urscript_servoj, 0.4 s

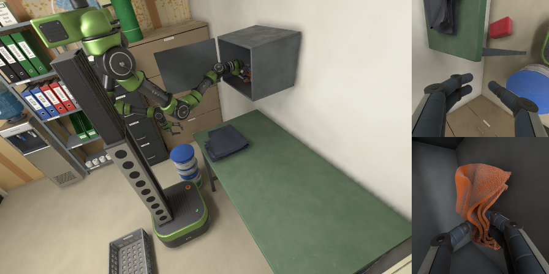R joints -23 26 84 -51 -30 -133, 786 -11 433, 76 0 -65, -65 0 -76, 6, tips 0 -15 147, 12 9 150, -12 8 150. L joints -11 -41 105 -1 -60 12, 261 207 66, 70 0 -72, -72 0 -70, 27, tips 0 22 146, 12 -21 147, -12 -21 146. Torso joints 824. Base. Camera 174 -1041 935, 17 76 -63, 92 -36 -18
servoj([-0.4043, 0.4482, 1.4685, -0.8951, -0.5290, -2.3159]) # right
rq_move(243) # right
set_thumb([0.000, -0.015, 0.147]) # right
set_index([0.012, 0.009, 0.150]) # right
set_middle([-0.012, 0.008, 0.150]) # right
servoj([-0.1925, -0.7106, 1.8368, -0.0161, -1.0545, 0.2010]) # left
rq_move(201) # left
set_thumb([0.000, 0.022, 0.146]) # left
set_index([0.012, -0.021, 0.147]) # left
set_middle([-0.012, -0.021, 0.146]) # left
set_torso([0.824])
set_base([0.000, 0.000, 0.0000])

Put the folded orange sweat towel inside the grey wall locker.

servoj([-0.4125, 0.4178, 1.5228, -0.7623, -0.6058, -2.4368]) # right
rq_move(255) # right
set_thumb([0.000, -0.004, 0.144]) # right
set_index([0.012, 0.001, 0.147]) # right
set_middle([-0.012, 0.000, 0.147]) # right
rq_move(202) # left
set_thumb([0.000, 0.023, 0.146]) # left
set_base([0.000, 0.000, 0.0001])
